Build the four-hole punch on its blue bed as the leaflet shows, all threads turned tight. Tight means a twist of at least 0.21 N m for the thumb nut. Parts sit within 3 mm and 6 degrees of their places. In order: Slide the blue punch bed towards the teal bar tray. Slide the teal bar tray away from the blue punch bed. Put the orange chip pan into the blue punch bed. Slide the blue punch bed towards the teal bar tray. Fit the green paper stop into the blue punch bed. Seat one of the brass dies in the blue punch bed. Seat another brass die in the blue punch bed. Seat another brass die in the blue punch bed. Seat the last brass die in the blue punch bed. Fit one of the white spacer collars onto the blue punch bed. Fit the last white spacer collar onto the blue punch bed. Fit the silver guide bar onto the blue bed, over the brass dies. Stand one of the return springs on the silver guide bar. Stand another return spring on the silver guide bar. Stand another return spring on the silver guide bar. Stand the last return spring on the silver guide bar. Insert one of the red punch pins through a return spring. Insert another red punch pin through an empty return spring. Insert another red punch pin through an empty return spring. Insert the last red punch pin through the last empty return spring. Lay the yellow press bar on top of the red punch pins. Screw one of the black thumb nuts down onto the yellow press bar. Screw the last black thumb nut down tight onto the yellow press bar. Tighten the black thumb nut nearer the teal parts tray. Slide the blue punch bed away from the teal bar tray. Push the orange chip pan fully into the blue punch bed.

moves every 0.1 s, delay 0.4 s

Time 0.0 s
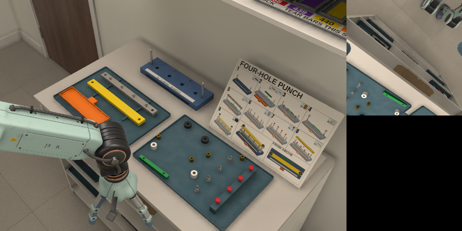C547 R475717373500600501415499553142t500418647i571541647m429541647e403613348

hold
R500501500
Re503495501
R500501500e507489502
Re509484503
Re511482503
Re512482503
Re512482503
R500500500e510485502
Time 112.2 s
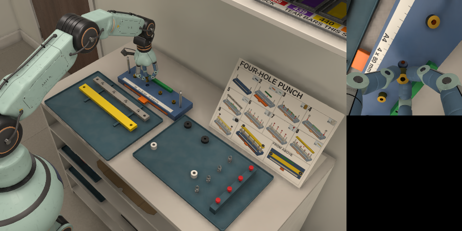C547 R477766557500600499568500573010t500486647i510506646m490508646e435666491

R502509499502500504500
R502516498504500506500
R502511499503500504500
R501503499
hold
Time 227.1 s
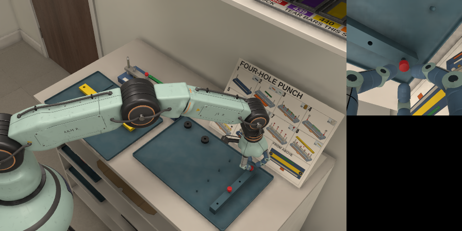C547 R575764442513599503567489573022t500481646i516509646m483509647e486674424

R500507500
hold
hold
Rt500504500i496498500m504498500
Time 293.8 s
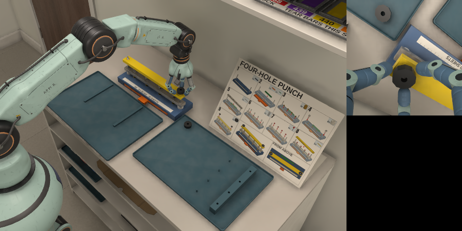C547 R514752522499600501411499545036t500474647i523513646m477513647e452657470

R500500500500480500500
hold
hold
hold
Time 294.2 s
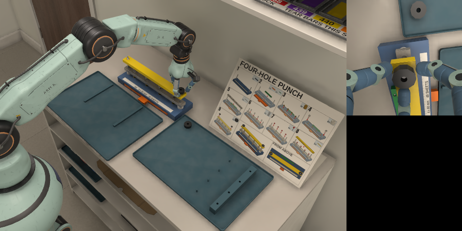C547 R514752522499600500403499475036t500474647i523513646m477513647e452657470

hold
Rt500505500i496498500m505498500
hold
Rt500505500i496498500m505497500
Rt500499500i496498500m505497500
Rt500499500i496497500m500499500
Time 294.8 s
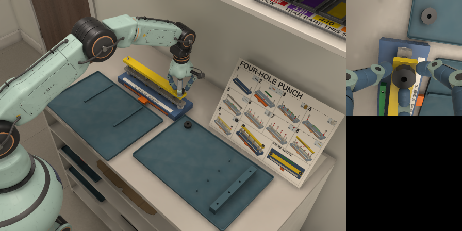C547 R514752522499600500409499459036t500474647i523513646m477513647e452657470

Rt500505498i496498498m505497497
Rt500511496i491495495m511494494
Rt500512495i489494494m513493494
R500500500500512500500t500511496
R500500499500534500500
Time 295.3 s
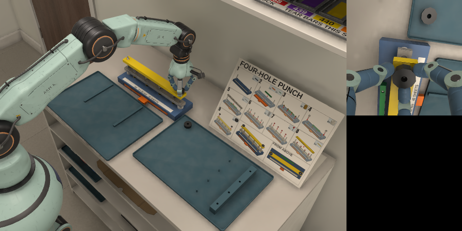C547 R514752522499600500409499459028t500477647i518510647m481511647e452657470

R500500499500549500500m511492495
R500500500499554500500i488494494m512492494
R500500500499554500500t500512495i487493493m513490493
R500500500500554500500t500513494i485492492m515489491
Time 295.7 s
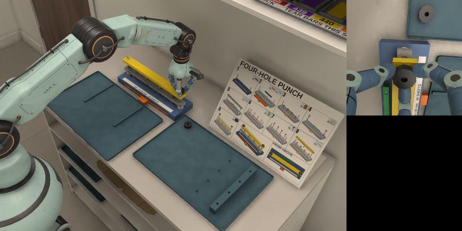C547 R514752522499600501402499481026t500479646i518510646m483511646e452657470

R500500500500553500500i484492492m516489491
R500500500500554500500
R500500500500553499500
R500500500500553500500
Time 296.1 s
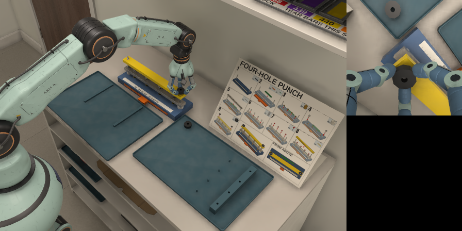C547 R514752522499600500419499559025t500479646i518510646m483511646e452657470

R500500500500554500500
R500500500500554500500
R500500500500554500500
R500500500500555500500
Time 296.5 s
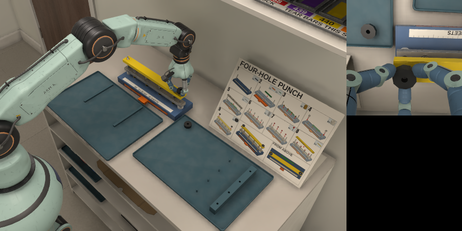C547 R514752522499600500488500599025t500479646i518510646m483511646e452657470

R500500500500554500500
R500500500500554500500
R500500500500554500500
R500500500500554500500
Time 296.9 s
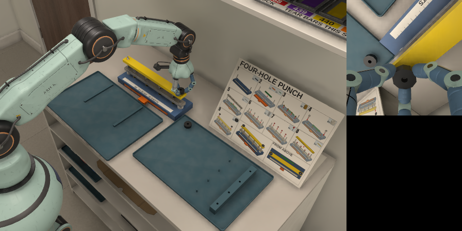C547 R514752522499600500557500582025t500479646i518510646m483511646e452657470

R500500500500554500500
R500500499500553499500
R500500499500553499500
R500500500500554500500m514489492
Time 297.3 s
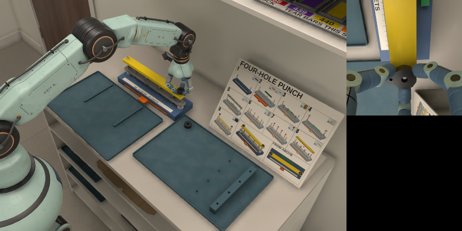C547 R514752522499600500600501503025t500479646i518510646m483511646e452657470

R500500500500553500500
R500500499500554500500
R500500499500554500500
R500500500500554500500
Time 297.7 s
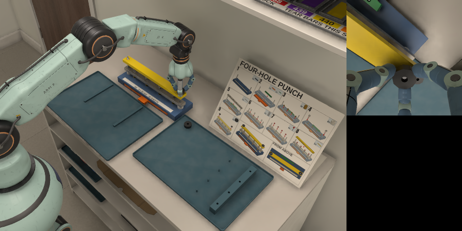C547 R514752522499600500570501429025t500479646i518510646m483511646e452657470

R500500500500553500500
R500500499500553500500
R500500499499542500500
R500500500499521500500
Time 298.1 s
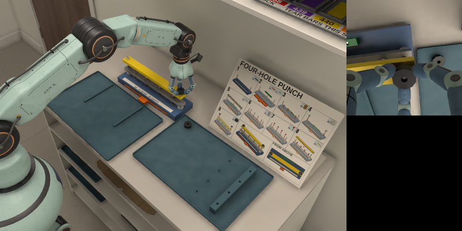C547 R514752522499600501505501400025t500479646i518510646m483510646e452657470

hold
Rt500510496i489496495m510492495
Ri488495494m511492494
Rt500512495i486494493m513490493
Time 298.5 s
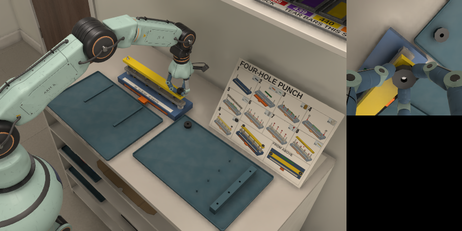C547 R514752522499600500441500419025t500479646i518510646m482510646e452657470

Rt500513494i485493492m514489492
Ri484492492m515489492
hold
hold
R500500500500499500500t500507497i492496496m508494496
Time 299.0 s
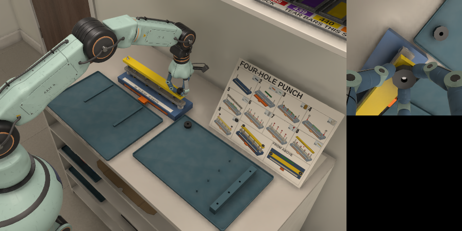C547 R514752522499600500441500419025t500479646i517510646m482510646e452657470

R500500500500495500500t500500501i499500500m501500500
R500500500500478500500t500498500i502501500m498501500
R500501500500459500500t500496500i504502500m497502500
R500501500500451500500t500496500i504501500m497503500
R500500500500449500500t500497500i503501500
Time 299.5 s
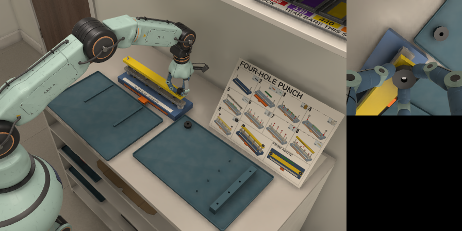C547 R514752522499600500444500417027t500478647i518511646m481510647e452657470

R500499500500450500500i502501500m498502500
R500500500500449500500i502501500
R500500500500450501500t500499500m499501500
R500500500500450501500
